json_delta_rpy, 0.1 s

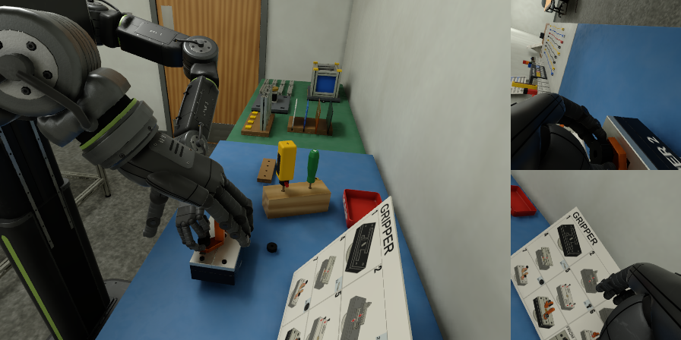R 555 -363 347, 0 0 -100, 97 26 0, 81, tips 13 -10 103, 18 89 104, 3 90 105, -11 90 102, -24 88 86. L 476 -148 108, 45 -4 -89, 12 99 1, 23, tips 13 -23 104, 20 -58 105, 6 -59 105, -8 -34 55, -18 -33 49. Base. Camera 653 -596 570, -13 85 -51, 99 16 3

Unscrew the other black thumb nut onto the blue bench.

{"right": {"position": {"x": -0.1, "y": 0.6, "z": 0.2}}, "left": {"position": {"x": 0.3, "y": 0.3, "z": 0.5}, "rotation": {"roll": 0.1, "pitch": -0.1, "yaw": 12.5}, "grip": 0.08, "ring": {"ring_x": -0.1, "ring_y": 0.2, "ring_z": -1.0}}}
